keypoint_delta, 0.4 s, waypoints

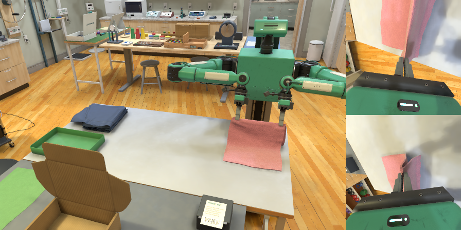R 323 708 1267, -14 91 -40, 30 42 86, 5. L 531 708 1196, -14 91 -40, 30 42 86, 4. Base. Camera 854, -2 47 88, 100 3 0

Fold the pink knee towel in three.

R483487450517521546515510541 L483487450514510541516522546 B500500500
